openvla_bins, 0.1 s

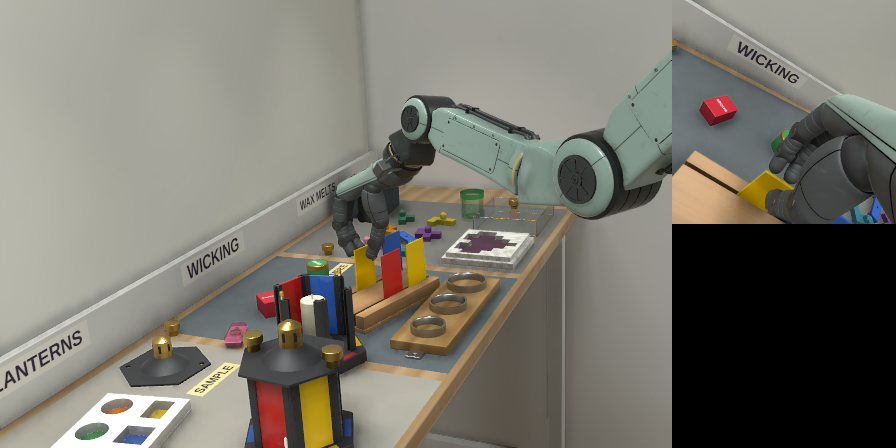R 45 39 1427, 3 94 34, -72 -21 66, 16, tips 19 38 148, 31 74 150, 8 74 149, -14 49 80. Base. Camera 562, -8 -95 -29

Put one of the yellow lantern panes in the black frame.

128 129 128 128 128 128 36 128 128 128 128 128 128 128 128 128 128 128 128 128 128 128
